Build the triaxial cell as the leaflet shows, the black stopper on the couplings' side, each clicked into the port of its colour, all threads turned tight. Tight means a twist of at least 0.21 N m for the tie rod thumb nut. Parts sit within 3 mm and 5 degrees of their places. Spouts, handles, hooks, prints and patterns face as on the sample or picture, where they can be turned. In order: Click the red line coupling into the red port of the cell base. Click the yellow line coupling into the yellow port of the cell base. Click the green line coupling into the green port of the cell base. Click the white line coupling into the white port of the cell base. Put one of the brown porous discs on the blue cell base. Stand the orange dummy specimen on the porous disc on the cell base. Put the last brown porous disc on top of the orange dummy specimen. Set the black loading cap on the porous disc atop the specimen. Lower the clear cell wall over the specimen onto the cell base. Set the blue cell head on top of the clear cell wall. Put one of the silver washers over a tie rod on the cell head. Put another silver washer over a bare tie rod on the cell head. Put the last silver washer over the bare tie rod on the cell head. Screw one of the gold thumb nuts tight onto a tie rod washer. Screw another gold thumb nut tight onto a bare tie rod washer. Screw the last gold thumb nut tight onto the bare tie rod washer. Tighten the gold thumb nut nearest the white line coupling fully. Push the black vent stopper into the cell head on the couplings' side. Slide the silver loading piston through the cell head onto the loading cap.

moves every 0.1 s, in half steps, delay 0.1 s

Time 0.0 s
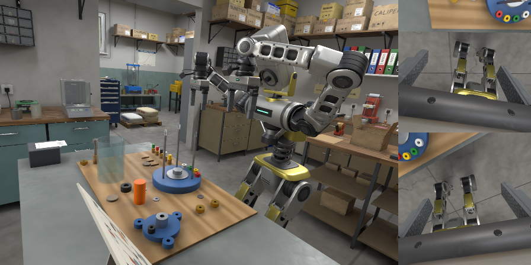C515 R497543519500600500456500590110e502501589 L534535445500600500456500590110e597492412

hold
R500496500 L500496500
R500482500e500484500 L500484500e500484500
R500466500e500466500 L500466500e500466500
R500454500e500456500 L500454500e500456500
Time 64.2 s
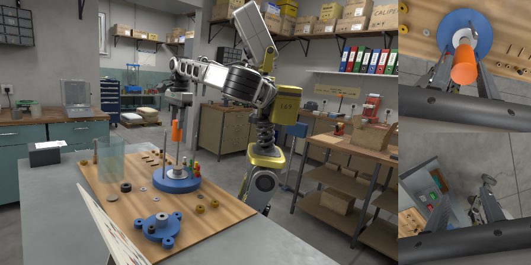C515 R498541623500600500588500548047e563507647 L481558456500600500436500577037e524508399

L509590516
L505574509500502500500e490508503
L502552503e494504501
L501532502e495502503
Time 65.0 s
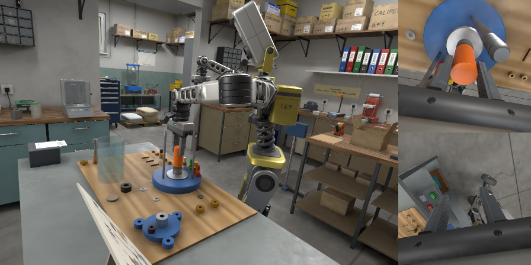C515 R498541623500600500588500548047e563508647 L482580459500600500438500578037e521511400

L500500500
L500506500
L500512500
L500514500
L500510500
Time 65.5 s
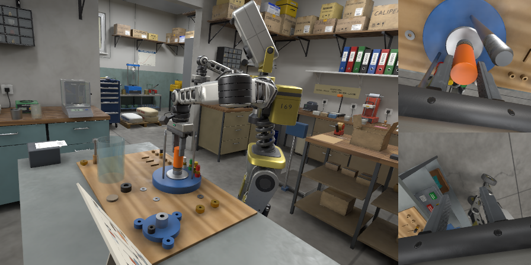C515 R498541623500600500588500548047e563508647 L482581459500600500438500578037e521511400

L500506500
hold
hold
L500500500
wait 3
L500500500500500500510
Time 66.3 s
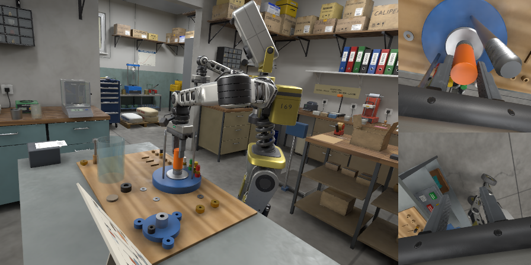C515 R498541623500600500588500548047e563508647 L482582459500600500438500578037e521512400

hold
hold
hold
L500496500
L500488500
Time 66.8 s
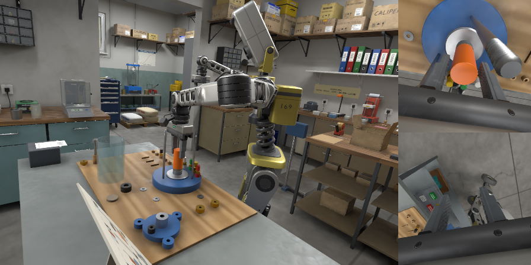C515 R498541623500600500588500548047e563508647 L482582459500600500438500578047e521511400

L497472499
L492452493
L482448485500498500505
L468464472500494500500
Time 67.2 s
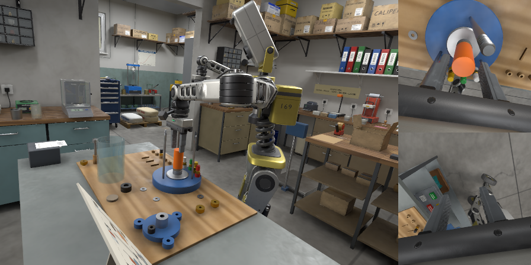C515 R498541623500600500588500548047e563508647 L481573457500600500437500578047e522510399

L451486459500492500500
L435504447500490500500
L424518440500488500500
L421526435500488500500
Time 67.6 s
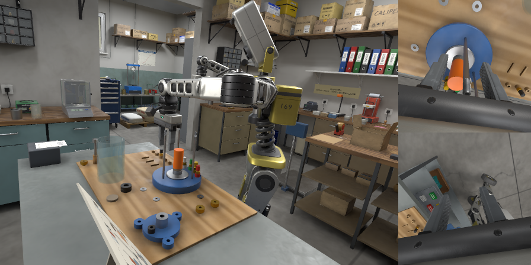C515 R498541623500600500588500548047e563508647 L467573447500600500432500573052e521511399

L421532435498488501500
L425542437498488501500e467498519
L427552441501490502500e461498525
L429558444501490502500
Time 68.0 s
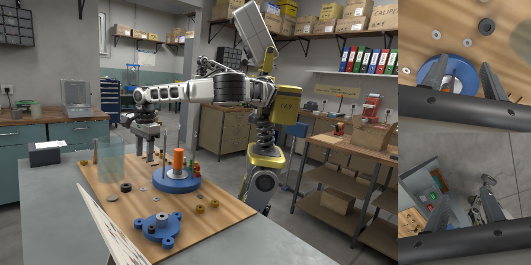C515 R498541623500600500588500548047e563507647 L451582433501600501426500567052e515510404

L431560445498490501500
L432564447498490501500
L438566453499490503500
L450566462499492503500
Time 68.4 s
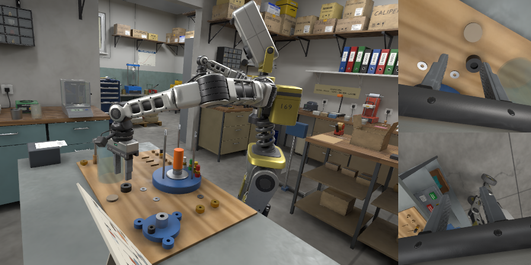C515 R498541623500600500588500548047e563508647 L437595422500600500421500561052e504515412

L466558473
L484544488
L495528499
L500512500
